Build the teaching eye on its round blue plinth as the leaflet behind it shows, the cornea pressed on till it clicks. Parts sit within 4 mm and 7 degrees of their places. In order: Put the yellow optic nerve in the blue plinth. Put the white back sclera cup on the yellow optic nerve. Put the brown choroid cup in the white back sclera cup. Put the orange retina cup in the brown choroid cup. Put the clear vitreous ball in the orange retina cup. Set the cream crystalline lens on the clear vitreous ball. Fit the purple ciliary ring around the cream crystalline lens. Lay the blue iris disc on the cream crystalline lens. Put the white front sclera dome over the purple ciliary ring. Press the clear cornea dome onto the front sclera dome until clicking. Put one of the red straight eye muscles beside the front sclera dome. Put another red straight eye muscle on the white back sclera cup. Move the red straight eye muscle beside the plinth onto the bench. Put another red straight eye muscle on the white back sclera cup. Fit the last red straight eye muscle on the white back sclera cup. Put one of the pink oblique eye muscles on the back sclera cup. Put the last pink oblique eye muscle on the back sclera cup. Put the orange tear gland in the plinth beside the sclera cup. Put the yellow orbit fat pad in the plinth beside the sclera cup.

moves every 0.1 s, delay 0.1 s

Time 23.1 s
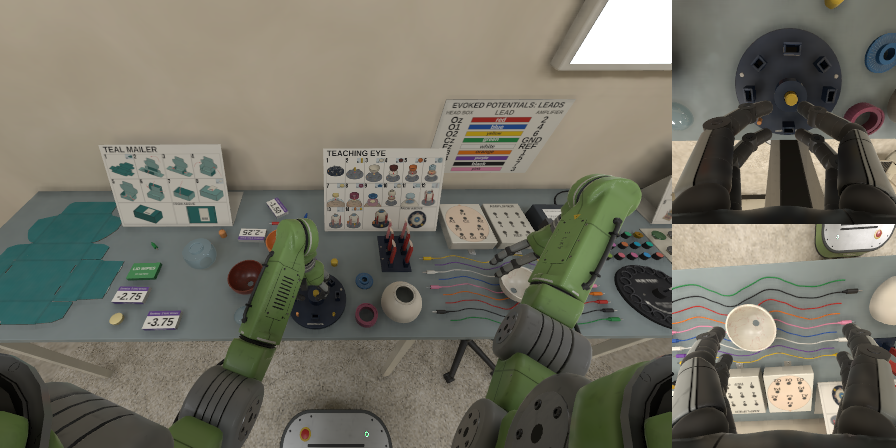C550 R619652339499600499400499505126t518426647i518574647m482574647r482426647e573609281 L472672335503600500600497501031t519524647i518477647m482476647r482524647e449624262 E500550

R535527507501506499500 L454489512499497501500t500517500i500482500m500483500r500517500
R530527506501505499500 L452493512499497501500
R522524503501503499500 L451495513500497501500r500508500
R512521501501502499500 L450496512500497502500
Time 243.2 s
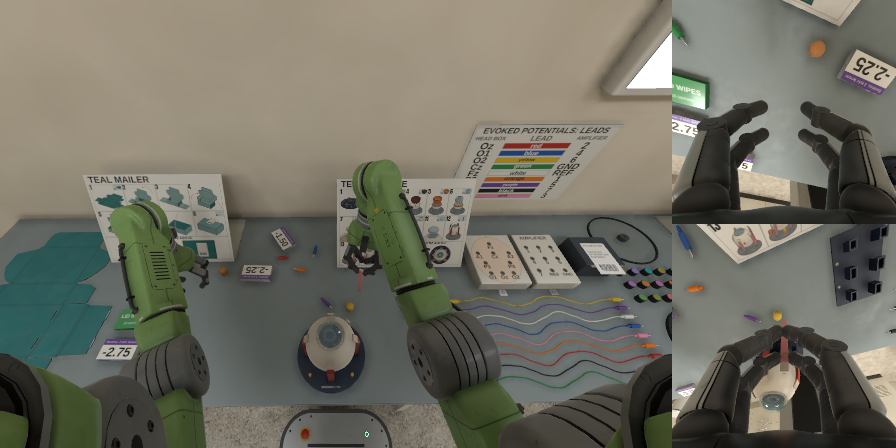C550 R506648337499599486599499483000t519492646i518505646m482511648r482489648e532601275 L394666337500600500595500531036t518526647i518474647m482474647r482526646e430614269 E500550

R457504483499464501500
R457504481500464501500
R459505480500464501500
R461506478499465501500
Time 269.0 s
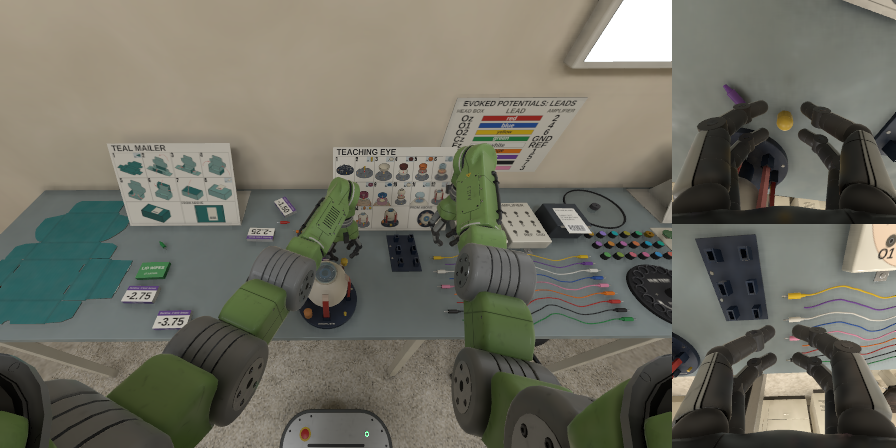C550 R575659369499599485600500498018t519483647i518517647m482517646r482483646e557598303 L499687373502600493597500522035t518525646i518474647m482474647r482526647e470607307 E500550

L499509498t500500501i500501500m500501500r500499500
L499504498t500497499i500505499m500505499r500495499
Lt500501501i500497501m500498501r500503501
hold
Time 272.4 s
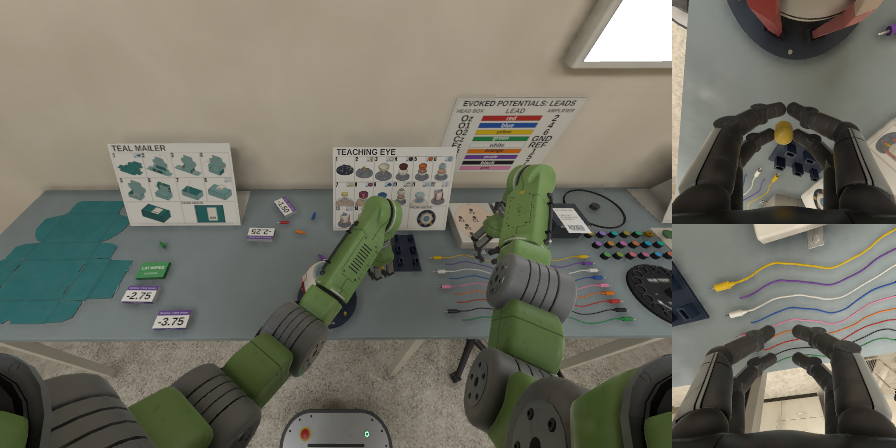C550 R604665358497599485598500481018t519483647i518517647m482517646r482483646e571600298 L523674348506600504443500582000t518510643i518494642m482483646r482517646e474625283 E500550

L503502472499460500500
L500502472499460500500
L497502473500460500500
L494503474500461500500
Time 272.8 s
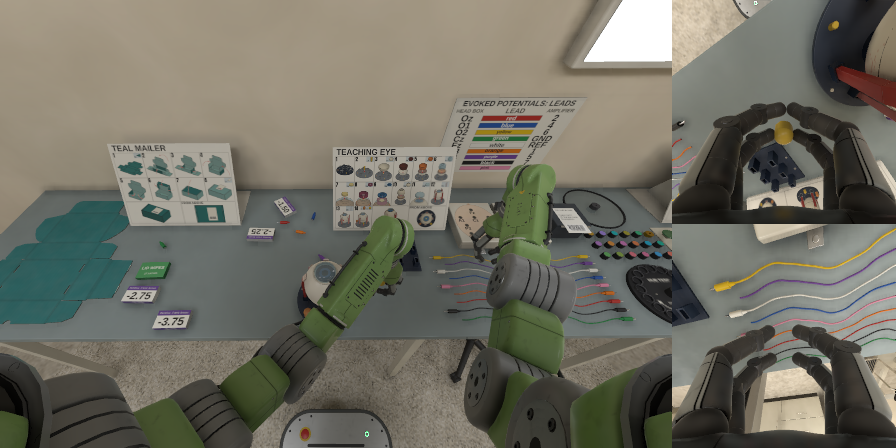C550 R604665358497599485598500481018t519483647i518517647m482517646r482483646e571600298 L524675336502600507406500535000t518510643i518494642m482483646r482517646e472631274 E500550

L490503475500460500500
L487503476499460500500
L484503478499460500500
L482503480500461500500
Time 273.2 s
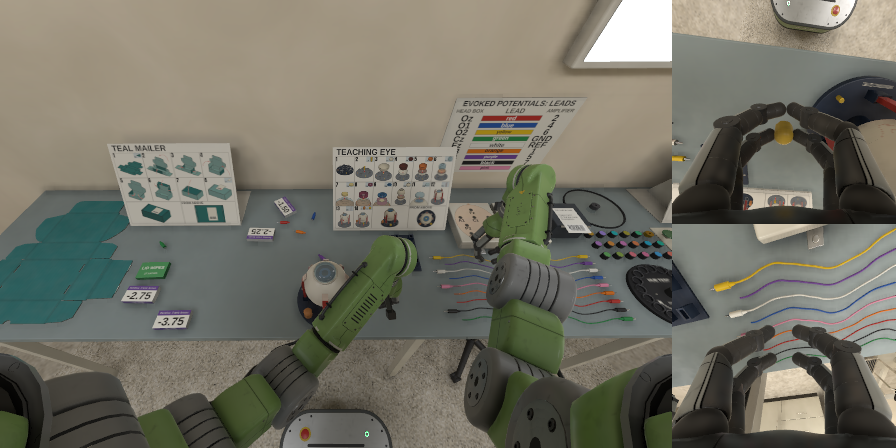C550 R604665358497599485598500481018t519483647i518517647m482517646r482483646e571600298 L520677326499600507403500476000t518510643i518494642m482483646r482517646e468636267 E500550

L478504482500464500500
L475505484499469500500
L473507491499480500500
L474508499500491501500
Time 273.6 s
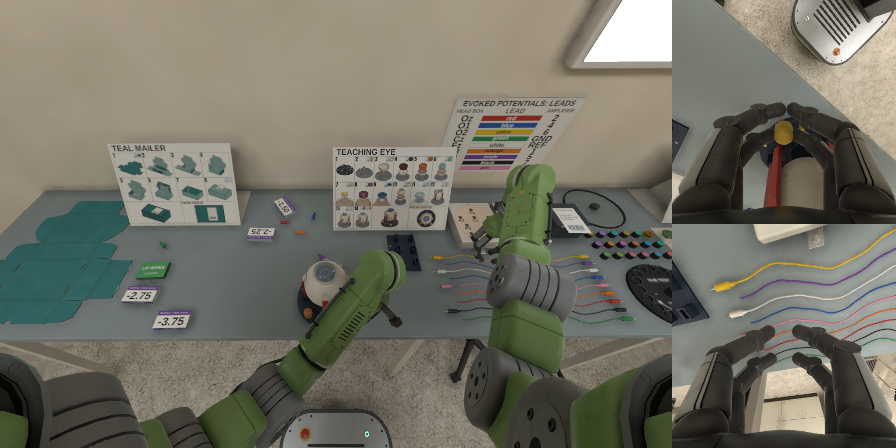C550 R604665358497599485598500481018t519483647i518517647m482517646r482483646e571600298 L512678319496600505424501435000t518510643i518494642m482483646r482517646e463639262 E500550

L480507504e491500497
L488505506
L494502504
R499500498 L497500502
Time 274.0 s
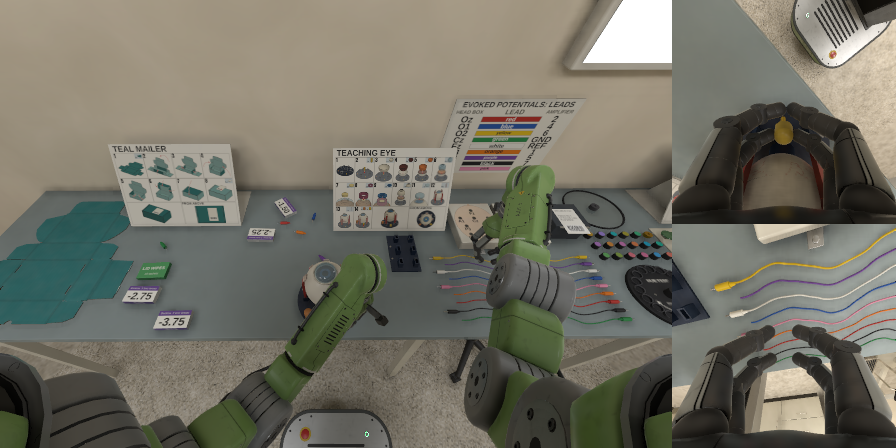C550 R604666358497599485598499481018t519483647i518517647m482517646r482483646e571601299 L503683321495600505430500429000t518510643i518494642m482483646r482517646e459641260 E500550

hold
L499499499
hold
hold
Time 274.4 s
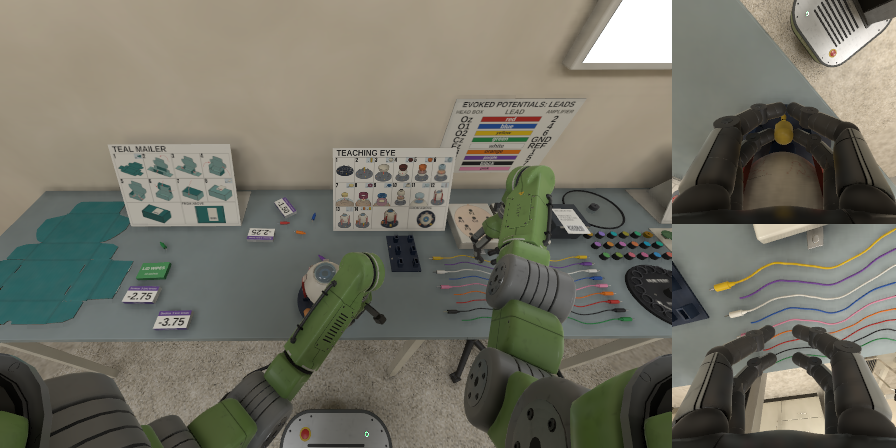C550 R604666358497599485598500481018t519483647i518517647m482517646r482483646e571601298 L503682321495600505430500429000t518510643i518494642m482483646r482517646e458641260 E500550

hold
hold
L499500500
L500500500
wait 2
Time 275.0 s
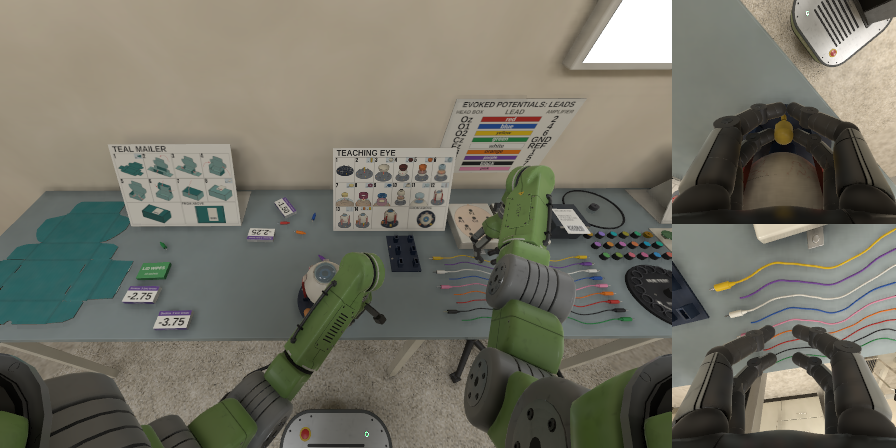C550 R604666358497599485598500481018t519483647i518517647m482517646r482483646e571601298 L503683321495600505430500429000t518510643i518494642m482483646r482517646e459641261 E500550

hold
L498504499
L498509498
L499510498
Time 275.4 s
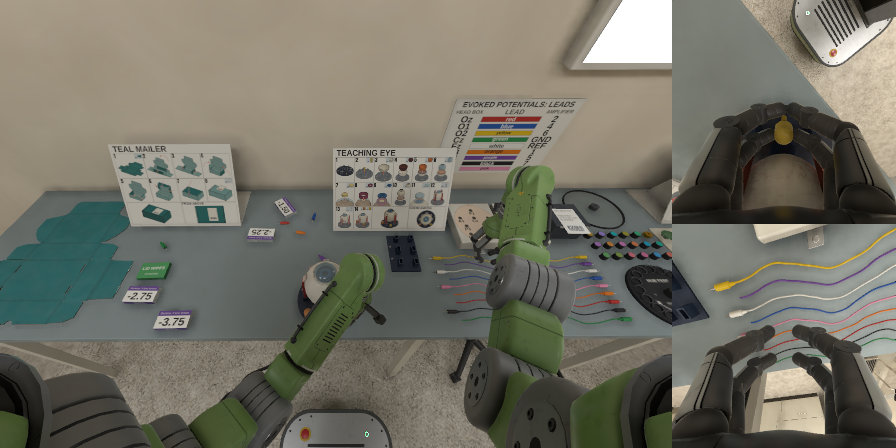C550 R604666358497599485598500481018t519483647i518517647m482517646r482483646e571601298 L503684321495600505430500429000t518510643i518494642m482483646r482517646e458641261 E500550

L499508499
L499508499
L499508499
L499506499
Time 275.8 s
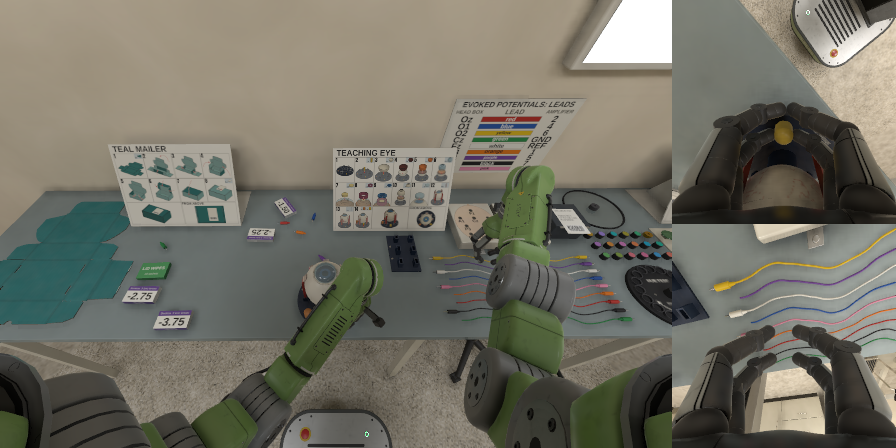C550 R604666358497599485598500481018t519483647i518517647m482517646r482483646e571601298 L503689321495600505430500429000t518510643i518494642m482483646r482517646e458642260 E500550

L499503499
L499501499
hold
hold
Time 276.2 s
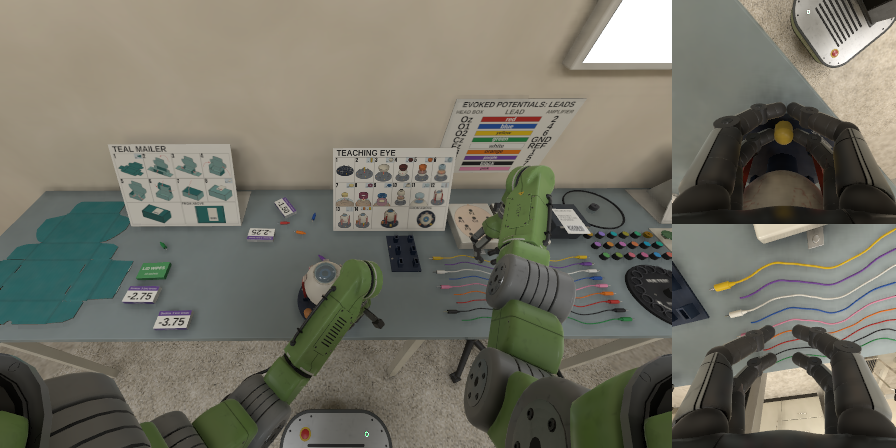C550 R604666358497599485598500481018t519483647i518517647m482517646r482483646e571601298 L503690321495600505430500429000t518510643i518494642m482483646r482517646e458643259 E500550

hold
Lt500503501i500496501m500507497r500493497
Lt500509503i500488504m500500499r500500499
Lt500513504i500483505m500494501r500505501
Lm500494501r500506501
Lt500506501m500494501r500506501
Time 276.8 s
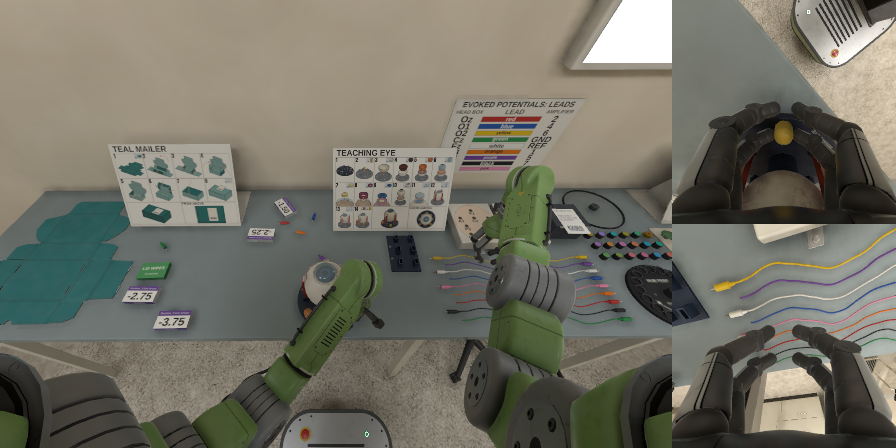C550 R604666358497599485598500481018t519483647i518517647m482517646r482483646e571601298 L503690321495600505430500429022t518520646i518482646m482480646r482520646e458643259 E500550

Lm500497500r500503500
Lm500499500
hold
hold
L499491499
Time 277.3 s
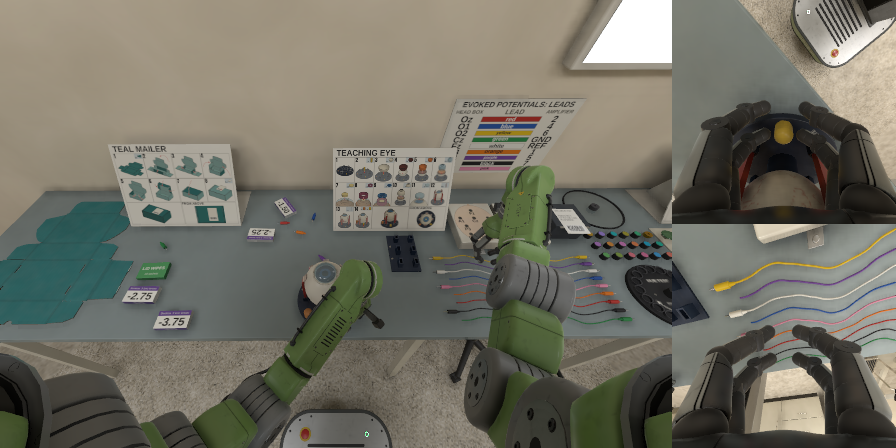C550 R604666358497599485598500481018t519483647i518517647m482517646r482483646e571601298 L503690321495600505430500429030t518524647i518477647m482476646r482524646e458643259 E500550

L499480498
L500467494
L501458489
L497454485
